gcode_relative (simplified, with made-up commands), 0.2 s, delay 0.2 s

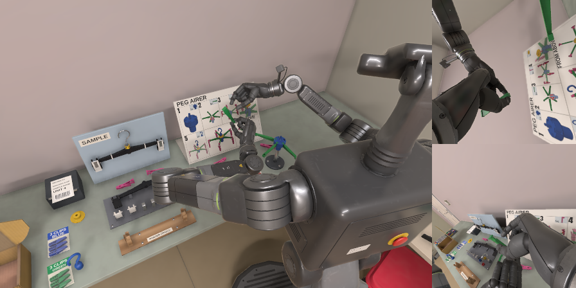R 517 125 1143, -35 81 -48, 91 42 5, 9, tips 15 29 124, 16 63 126, 6 44 74, -10 40 66, -21 39 60. L 514 126 1058, 90 44 -2, -40 79 -46, 0, tips 16 -37 124, 16 -57 125, 7 -45 63, -10 -43 56, -22 -41 51. Base. Camera -267 409 1709, 71 -19 -68, -24 -97 1

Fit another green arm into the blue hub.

T1 G91 G1 X-0.7 Y5.9 Z-3.2 A-0.5 B1.6 C-1.3 S9.2
T2 G91 G1 X0.0 Y0.0 Z0.0 A0.0 B0.0 C0.0 S0.4
